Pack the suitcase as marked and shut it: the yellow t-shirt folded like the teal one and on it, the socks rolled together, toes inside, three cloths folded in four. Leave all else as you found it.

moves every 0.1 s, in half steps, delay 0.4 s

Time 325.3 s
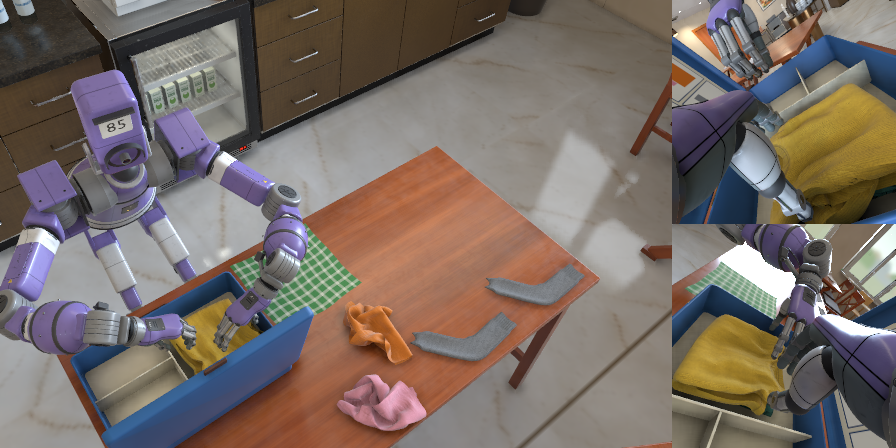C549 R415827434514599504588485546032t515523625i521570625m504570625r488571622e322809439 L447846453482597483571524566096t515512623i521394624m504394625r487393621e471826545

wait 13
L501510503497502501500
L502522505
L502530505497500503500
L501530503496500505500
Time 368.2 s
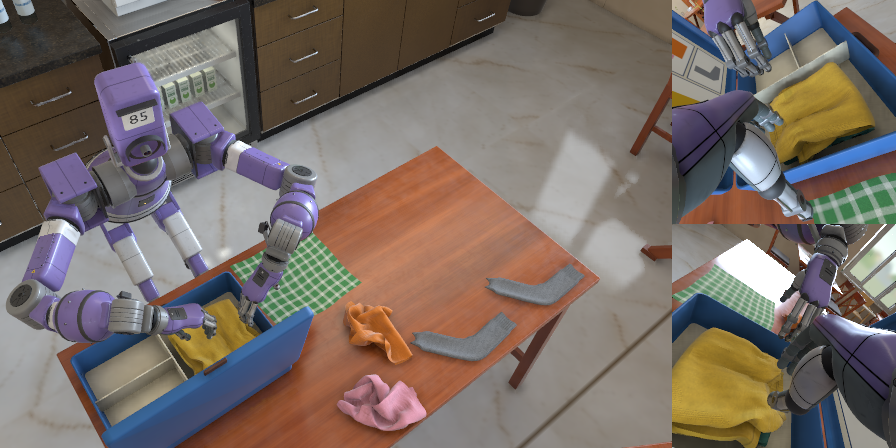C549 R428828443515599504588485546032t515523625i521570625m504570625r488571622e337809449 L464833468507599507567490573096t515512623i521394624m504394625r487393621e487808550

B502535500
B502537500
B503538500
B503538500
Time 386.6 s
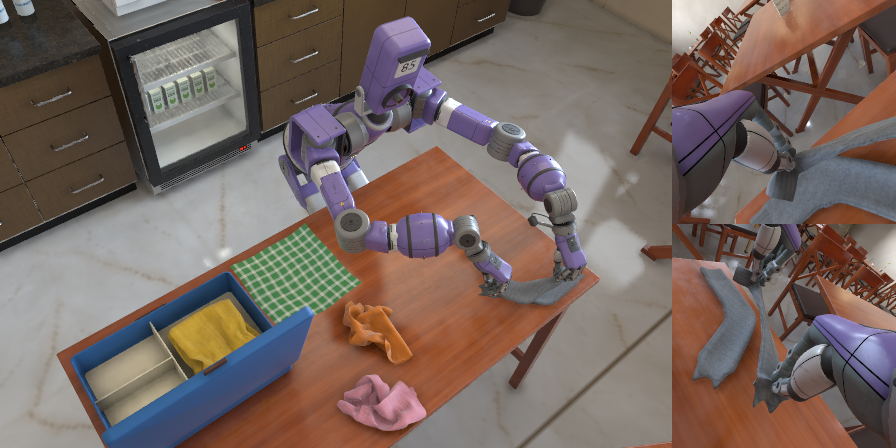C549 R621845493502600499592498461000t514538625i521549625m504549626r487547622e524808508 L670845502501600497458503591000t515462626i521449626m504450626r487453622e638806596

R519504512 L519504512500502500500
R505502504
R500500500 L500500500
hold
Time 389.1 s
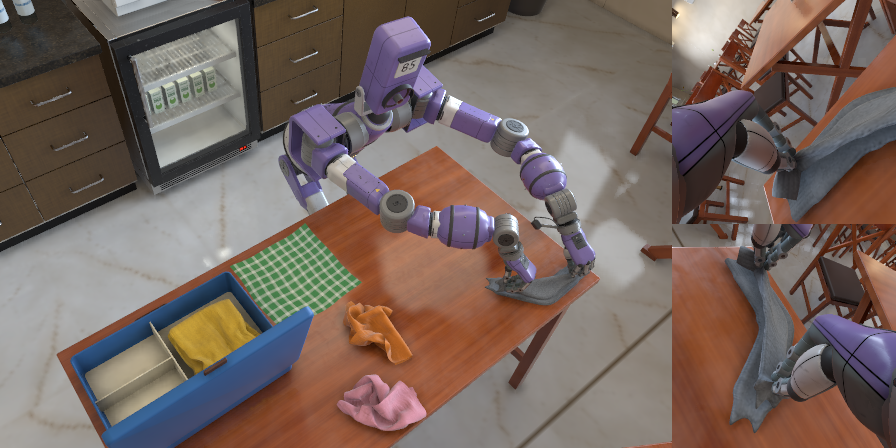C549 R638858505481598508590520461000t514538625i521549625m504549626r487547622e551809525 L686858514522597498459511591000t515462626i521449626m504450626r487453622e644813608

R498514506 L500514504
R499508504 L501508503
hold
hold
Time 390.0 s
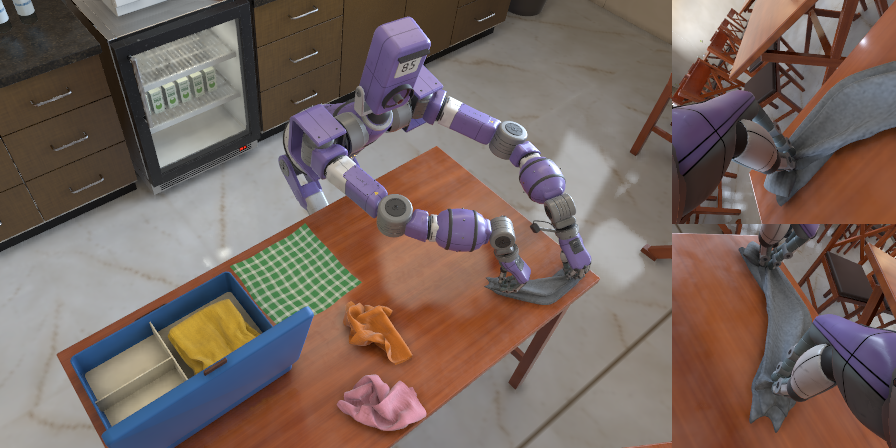C549 R637865509481598509590521461000t514538625i521549625m504549626r487547622e550812524 L686865516518598502459506591000t515462626i521449626m504450626r487453622e644816608

R500498500499500497500t500484500i500519499 L500498500t500517499i500482499m501488499r501485499
R500496500499500497500t500491500m500509499r501508499 L500496500499500502500t500509500i500490499m500490500
R498494499498500495500t500497500i500505499r500506500 L500494500499500504500t500503500
R497490501496498490500r500504500 L502490501498500506500
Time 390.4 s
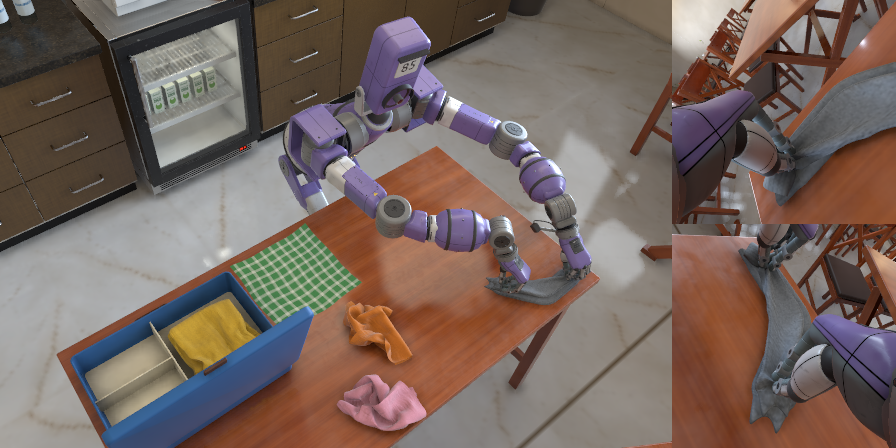C549 R637865509483598508590519461009t515534624i521557627m504559626r487559623e549812523 L686865516517598502459506591009t515465625i521442627m504441625r486439623e644816608

R497486501496498490500m500501500 L502484501498500506500i500501500m500499500
R497482501496498490500 L499482502498500506500
R497486501 L499488502
L500496500
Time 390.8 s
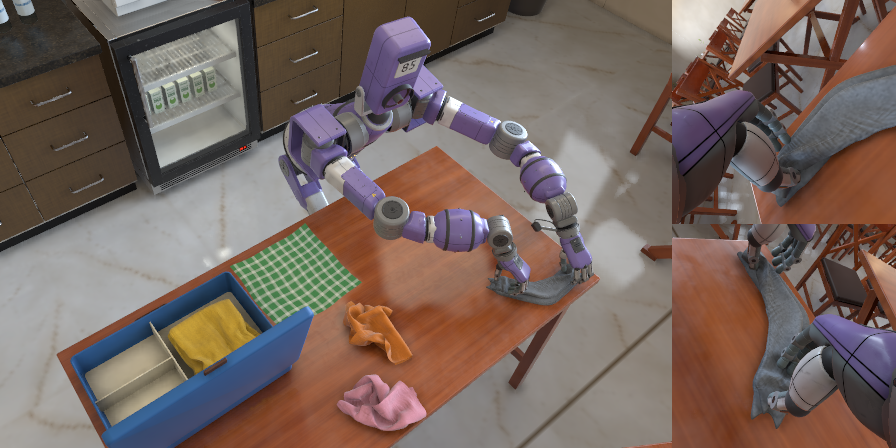C549 R637864509485599507590516461034t515522624i521571625m504570625r488570622e547812522 L686864516515599501459505591034t515478625i521428626m504430625r487428622e644815608

hold
hold
R496494500500496496500 L501490503499504504500
R490488503497494492500 L501478503498508506500
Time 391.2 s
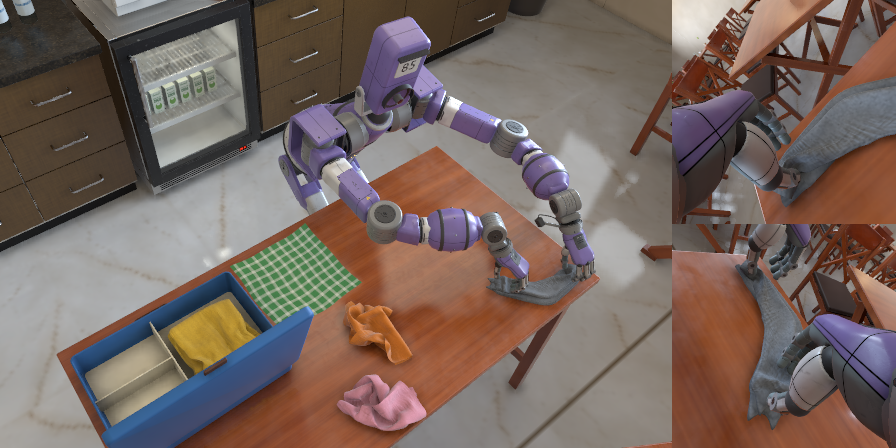C549 R636860509492600503592509462035t515522624i521571625m504571625r487572622e543812518 L685861516512599500459505591034t515478625i521429626m504429625r487428622e644814609

R486484503496492490500 L500468506497512507500
R486482503496490488500 L498462510496516509500
R486484503497490490500e469494481 L499458519497520507500
R486486503497492492500 L499454530498526506500
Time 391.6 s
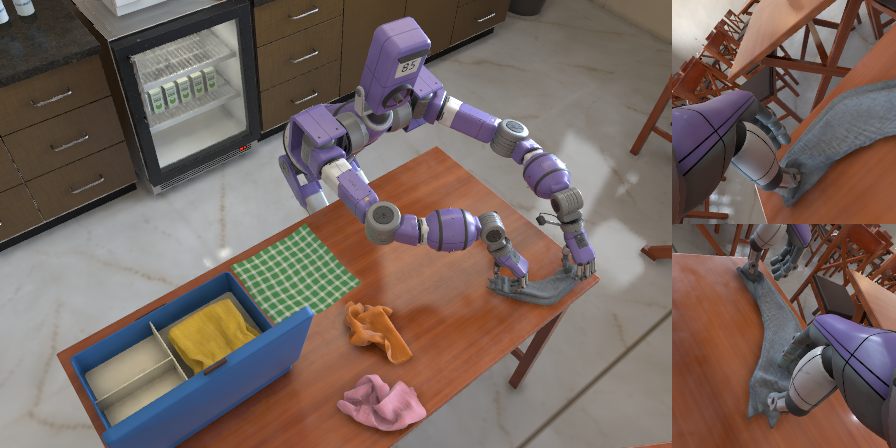C549 R636859509495600502593506464035t515522624i521571625m504571625r487572622e540812517 L686858517510600499461505592034t515478625i521429626m504429625r487428622e645814609

R487488501499496493500 L498454547500528504500e515480536
R487490501499496493500 L496454559501528503500e518478552
R487492501499494493500 L496452574499530502500e519484564
R488494502499494493500 L497454581500528504500
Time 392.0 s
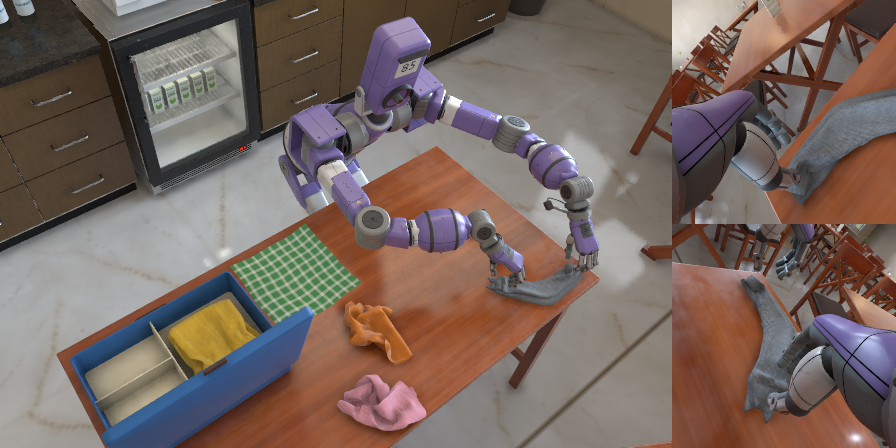C549 R633856509503600499595497470035t515522624i521571625m504571625r487572622e533811512 L685849521504600495476506597034t515478625i521429626m504429625r487428622e646811612

R490496503498496495500 L500458575500522504500
R493500501500498496500 L496472557501516503500
L498486532
hold
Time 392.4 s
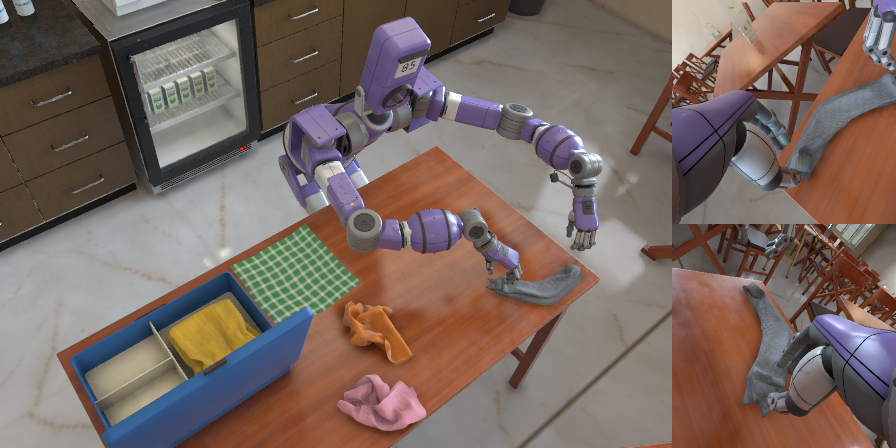C549 R630854510508600498596491474035t515522624i521571625m504571625r487572622e528812510 L684839536501600495497506600034t515478625i521429626m504429625r487428622e650807625

hold
L500500500500500500500
L500500500
R500502500
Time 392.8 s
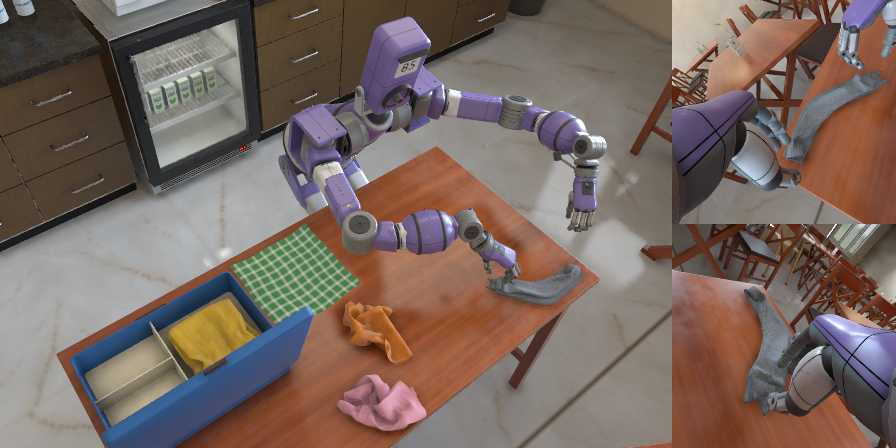C549 R629854510510599498596489475035t515522624i521571625m504571625r487572622e526813509 L684835544500600495504505600034t515478625i521429626m504429625r487428621e651807631

R506512500499498502500
R514524503
R517532505500496504500
R516534502502494505500
R511532500
R504528500499498502500
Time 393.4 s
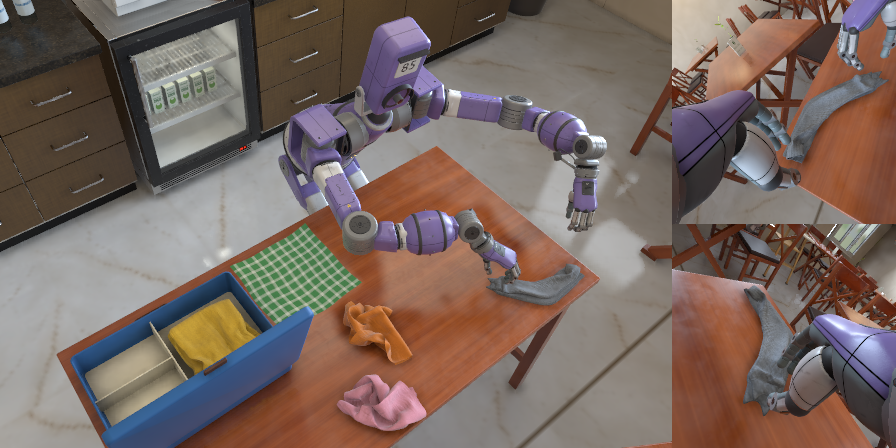C549 R630855510510600498596490476035t515522624i521571625m504571625r487572622e528814510 L684835544500600495504505600034t515478625i521429626m504429625r487428622e651807631

R502524501
R502520501
R500516500
R500510500
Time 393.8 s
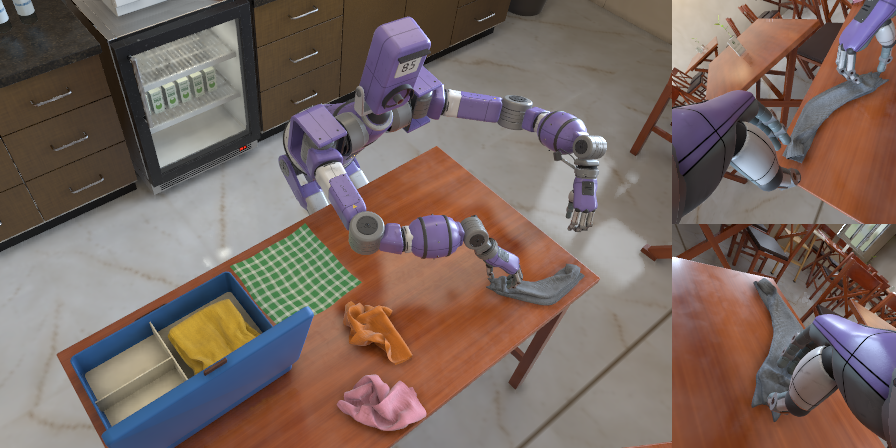C549 R633862511507600499597493478035t515522624i521571625m504571625r487572622e531816512 L684835544500600495504505600034t515478625i521429626m504429625r487428622e651807631

hold
hold
R503504499t500502500i500498500m500498500r500497500
R503504499499500497500t500504500i500496500m500496500r500495500
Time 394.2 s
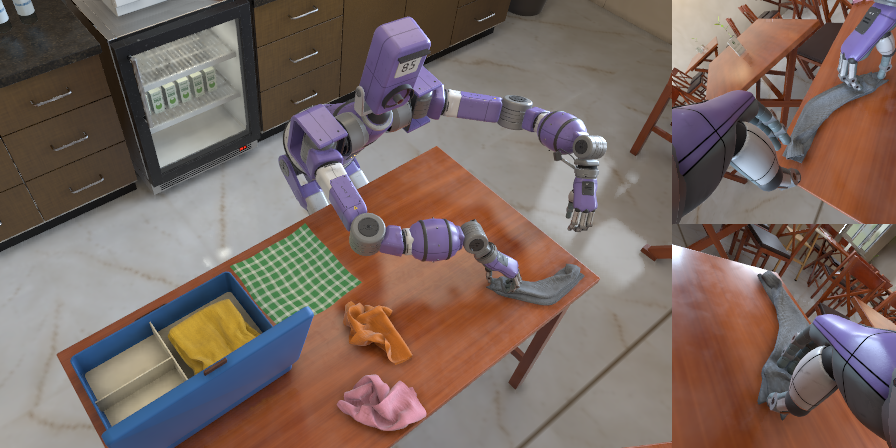C549 R633866511507600498597493479034t515522624i521571625m504571625r487572622e531819513 L684835544500600495504505600034t515478625i521429626m504429625r487428621e651807631

R503504497500500496500i500496500m500496500r500495500
R503504497499500493500t500504500i500496500m500496500r500495500
R505504498499502493500t500504500i500496500m500496500r500495500
R504504500499502491500i500496500m500496500r500495500
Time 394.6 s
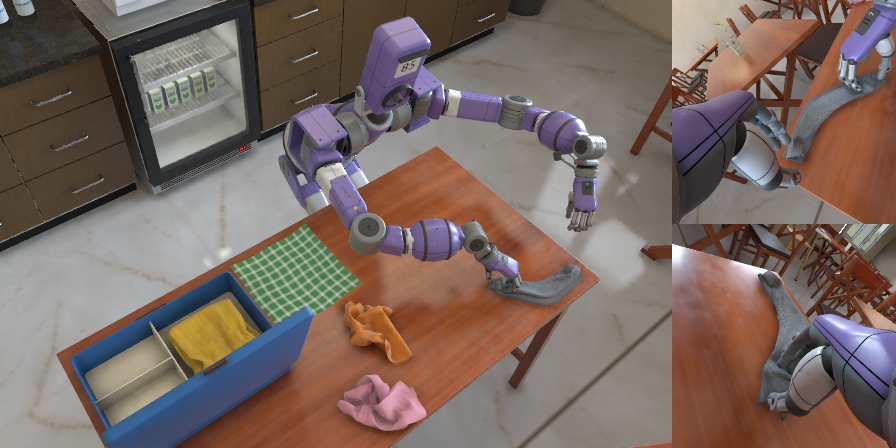C549 R634866511507600498597493479032t515523624i521570625m504569625r487569622e532819513 L684835544500600495504505600034t515478625i521429626m504429625r487428622e651807631

R503504499497500490500t500504500i500496500m500496500r500494500
R503506499497500490500t500504500i500496500m500496500r500494500
R503506499497500486500i500495500m500496500r500494500
R503506499496500483500t500503500i500495500m500496500r500494500
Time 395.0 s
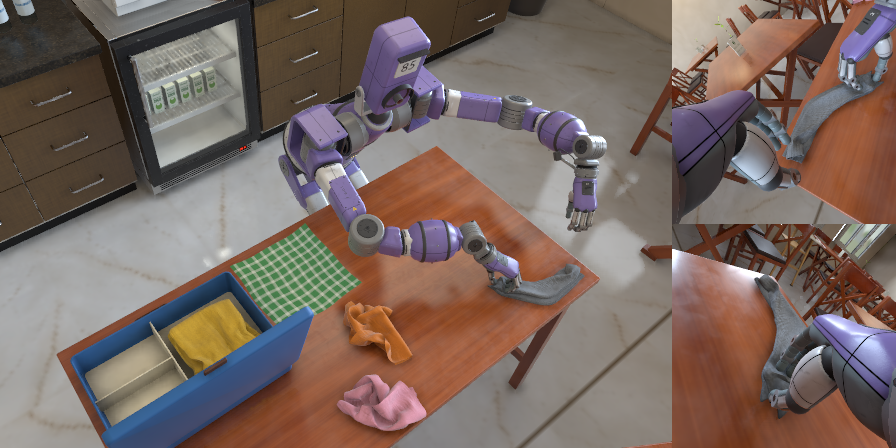C549 R635866510512599497597487478023t515527624i521565625m504564625r487563622e530820513 L684835544500600495504505600034t515478625i521429626m504429625r487428621e651807631

R501506498497500481500t501503500i500495500m500496500r500494500e478516495
R501506498496500483500t501503501i500495500m500496500r500494500
R500506500497500490500i500495500m500495500r500494500
Rt500503501i500495500m500495500r500494499
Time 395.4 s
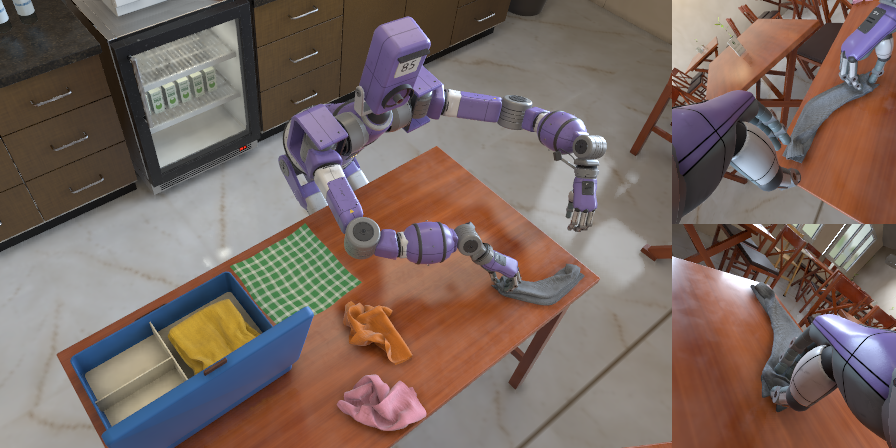C549 R636866510522597495595477479013t514532624i521559625m504560625r487556622e527823512 L684835544500600495504505600034t515478625i521429626m504429625r487428621e651807631

R500506500501500498500t500504500i500494500m500495500
Rt500505500i500494499m500495500
Rt500506500i500493498m500494500
Rt500502500m500493499
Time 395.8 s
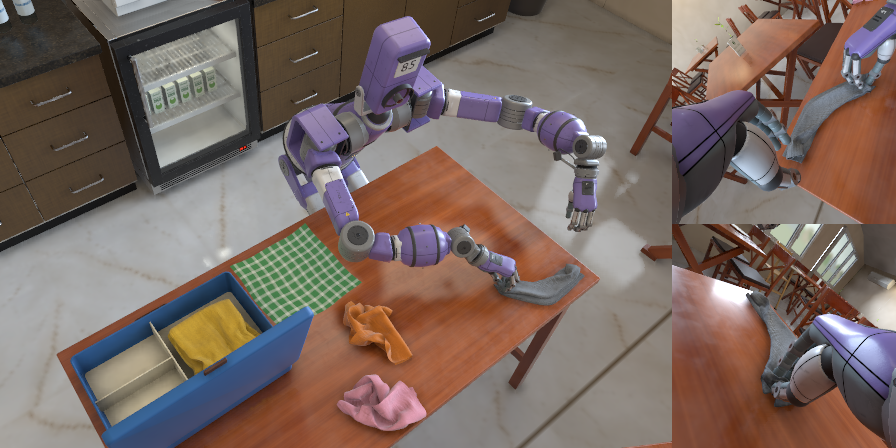C549 R636866510530595493593470479004t515536624i521554626m504555625r487549622e524825511 L684835544500600495504505600034t515478625i521429626m504429625r487428622e651807631

Rt500506498m500497498
Rt501512496i499492497m501495497
Rt502516495i498490497m501494497
Ri498490496
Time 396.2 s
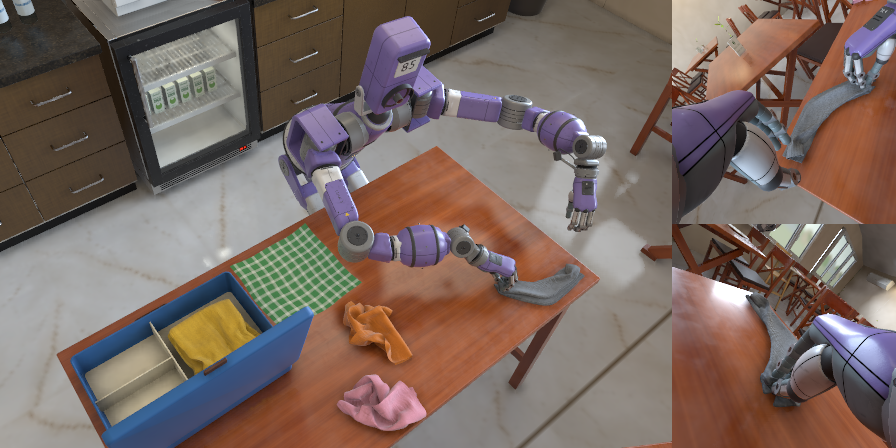C549 R636865510530595493593469480000t515536626i522551626m503552627r487547621e524825511 L684835544500600495504505600034t515478625i521429626m504429625r487428622e651807631

R501502498 L499500502500502500500
R501496498 L496500505497504501500
R498490499 L490502509497506501500
R495484502t502517495 L484502513497506501500
R485482505500500504500 L475502518496508500500
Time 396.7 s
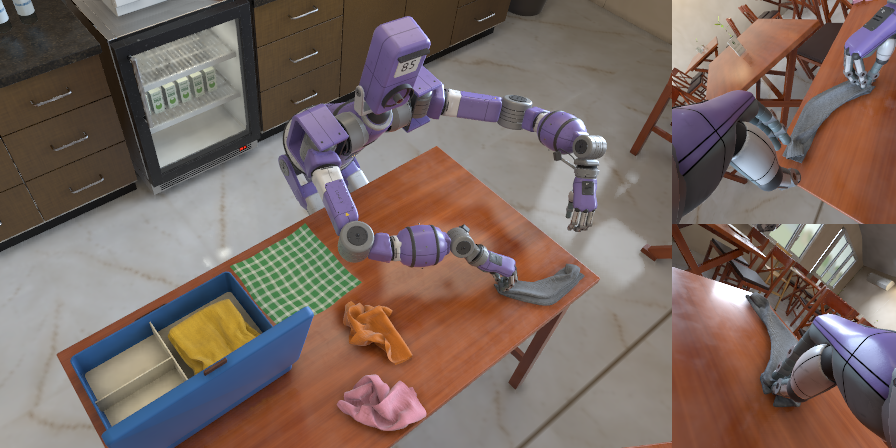C549 R636865510530595493593469480000t514536625i521550625m504552627r487547621e524825511 L684835544500600495505505600034t515478625i521429626m504429625r487428622e651807631

R474484505501500509500 L469504522494510500500
R463488507503500510500i499491497 L467506523493508501500
R456494508503500508500 L463506522493508501500
R453496509501500507500 L464506520495508502500
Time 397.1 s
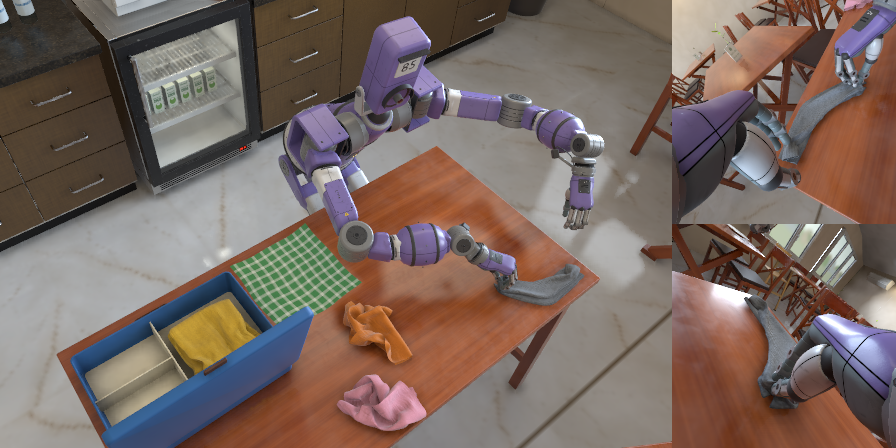C549 R635863510530595493593470479000t514536626i521549625m504551627r487547621e524824511 L681835546499600492509508599034t515478625i521429626m504429625r487428622e651808634

R451500510501500507500 L467506519495508502500
R451500510503500508500 L468504515495508502500
R451500510503500508500 L469504513495508502500
R458500507501500507500e469488492 L475504509
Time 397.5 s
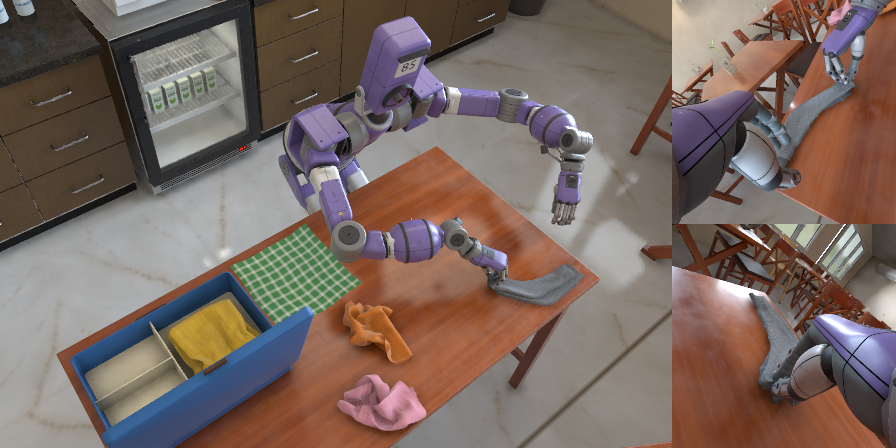C549 R627861512523597495595476479000t514537626i521550626m504551627r487547621e519821508 L673836551499599487515513598034t515478625i521429626m504429625r487428622e651810644

R472500506e479488494 L484502507497504501500
R486500503 L492502503
hold
hold
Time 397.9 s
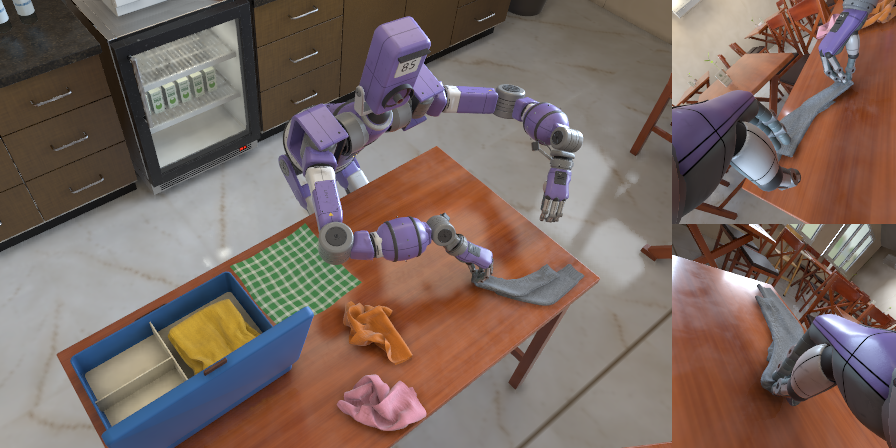C549 R616861514519598496596481479000t514537626i521550626m504551627r487547621e510821506 L666837554497599484520517596034t515478625i521429626m504429625r487428622e651811650

hold
R481500503501500503500
R459500505501498503500
R439502506
R432502509501498503500
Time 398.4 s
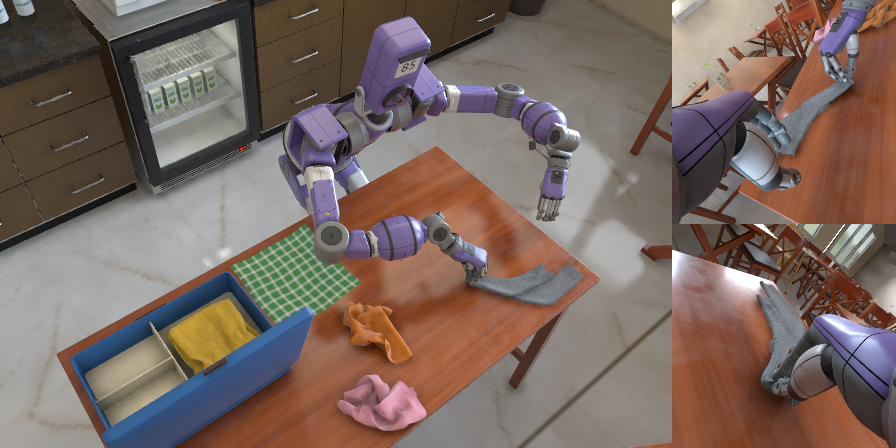C549 R613861515517598496596482479000t514537626i521550626m504551627r487547621e507819505 L665837554496598483522518596034t515478625i521429626m504429625r487428622e650812652

R427504509
R428504508501496503500
R429504506501496503500
R431502505500498504500
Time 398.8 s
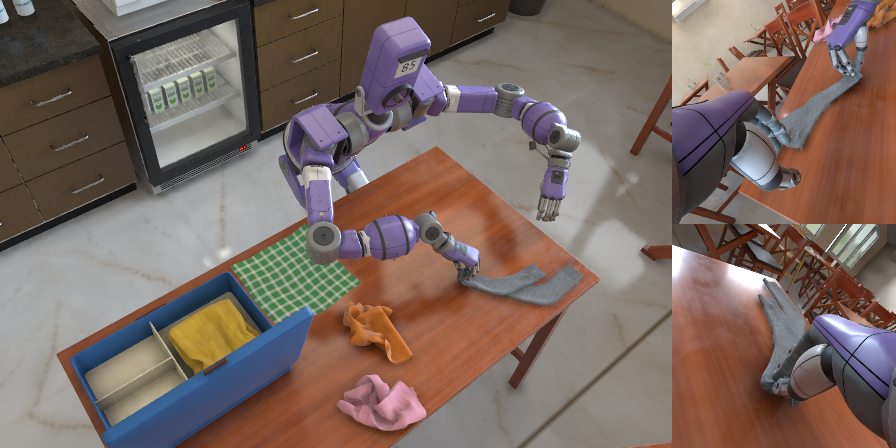C549 R603861516516599497596483479000t514537626i521550626m504551627r487547621e496819505 L665837554496598483522518596034t515478625i521429626m504429625r487428621e650812652

R429504506501498507500
R427504505503496510500e439476512
R423504503502496512500
R428504503502498512500
